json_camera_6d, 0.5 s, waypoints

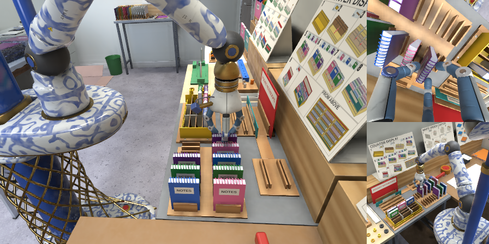R 119 35 669, 6 83 55, 9 -56 83, 37, tips 0 -27 147, 23 14 147, -23 14 147. Base. Camera 507, -6 -83 -55
{"arm": {"position": [0.119, 0.035, 0.669], "rotation": [-0.994, 0.000, 0.109, 0.090, -0.557, 0.826], "gripper": 0.037, "thumb": [0.000, -0.027, 0.147], "index": [0.023, 0.014, 0.147], "middle": [-0.023, 0.014, 0.147]}, "base": [0.000, 0.000, 0.000]}

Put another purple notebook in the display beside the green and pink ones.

{"arm": {"position": [0.119, 0.038, 0.670], "rotation": [-0.994, 0.001, 0.111, 0.091, -0.556, 0.826], "gripper": 0.037, "thumb": [0.000, -0.026, 0.147], "index": [0.023, 0.014, 0.147], "middle": [-0.023, 0.014, 0.146]}, "base": [0.000, 0.000, 0.000]}
